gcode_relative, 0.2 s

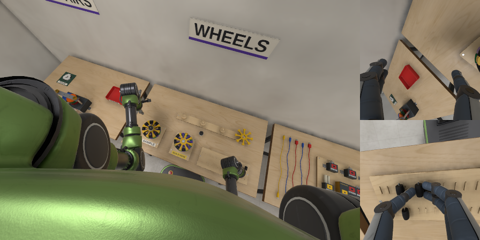R 240 -299 29, -1 -7 -100, 10 99 -7, 13, tips 0 -17 146, 12 13 147, -12 13 147. L 488 404 217, 51 23 -83, -75 -34 -56, 126, tips 0 75 145, 12 -74 147, -12 -74 147. Base. Camera 89 17 1034, 39 11 -91, 27 -96 0

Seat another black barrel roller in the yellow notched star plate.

T1 G91 G1 X0.0 Y0.0 Z0.0 A0.0 B0.0 C0.0 S0.0
T1 M100 (thumb) 0.0 2.7 -1.2
T1 M100 (index) 0.0 -1.7 -0.6
T1 M100 (middle) 0.0 -3.3 -1.1
